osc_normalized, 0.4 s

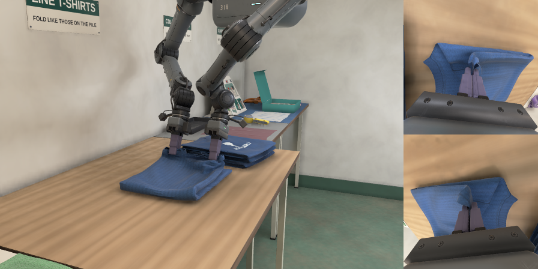R 252 -172 70, 36 10 -93, -89 -27 -38, 7. L 205 -19 70, 36 11 -93, 89 27 38, 5. Base. Camera 1168 781 423, -73 -65 -21, -67 75 0

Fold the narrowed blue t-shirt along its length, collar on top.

[-0.051, -0.020, -0.063, 0.010, 0.009, 0.000, 0.89, -0.050, -0.017, -0.062, -0.002, 0.005, 0.000, 1.00, 0.000, 0.000, 0.000]
